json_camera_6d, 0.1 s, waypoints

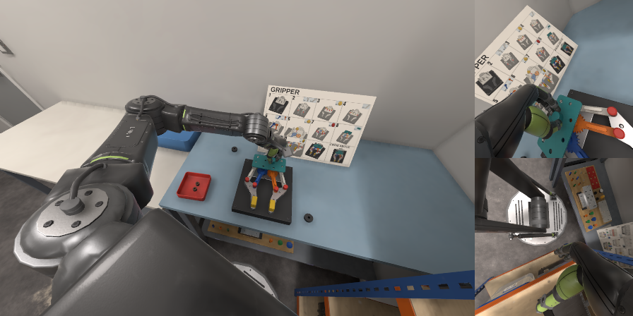R 201 613 354, 18 97 16, -23 -12 97, 96, tips 15 -12 123, 21 106 124, 4 106 125, -13 107 122, -28 104 102. L 142 4 620, 1 65 76, -77 49 -42, 13, tips 15 -31 124, 24 -57 125, 6 -59 126, -10 -43 56, -22 -42 51. Base. Head 33 49. Camera 1424, 0 -65 -76
{"right": {"position": [0.201, 0.613, 0.354], "rotation": [-0.956, 0.207, -0.205, -0.233, -0.119, 0.965], "gripper": 0.096, "thumb": [0.015, -0.012, 0.123], "index": [0.021, 0.106, 0.124], "middle": [0.004, 0.106, 0.125], "ring": [-0.013, 0.107, 0.122], "little": [-0.028, 0.104, 0.102]}, "left": {"position": [0.142, 0.004, 0.620], "rotation": [0.641, 0.578, -0.506, -0.768, 0.487, -0.416], "gripper": 0.013, "thumb": [0.015, -0.031, 0.124], "index": [0.024, -0.057, 0.125], "middle": [0.006, -0.059, 0.126], "ring": [-0.010, -0.043, 0.056], "little": [-0.022, -0.042, 0.051]}, "base": [0.000, 0.000, 0.000], "head": [0.578, 0.857]}

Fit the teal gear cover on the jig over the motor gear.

{"right": {"position": [0.200, 0.613, 0.354], "rotation": [-0.956, 0.207, -0.206, -0.233, -0.118, 0.965], "gripper": 0.096, "thumb": [0.015, -0.012, 0.123], "index": [0.021, 0.106, 0.124], "middle": [0.004, 0.106, 0.125], "ring": [-0.013, 0.107, 0.122], "little": [-0.028, 0.104, 0.102]}, "left": {"position": [0.142, 0.009, 0.626], "rotation": [0.639, 0.579, -0.506, -0.769, 0.486, -0.415], "gripper": 0.000, "thumb": [0.016, -0.052, 0.117], "index": [0.022, -0.049, 0.121], "middle": [0.005, -0.047, 0.120], "ring": [-0.011, -0.043, 0.056], "little": [-0.021, -0.041, 0.051]}, "base": [0.000, 0.000, 0.001], "head": [0.564, 0.853]}
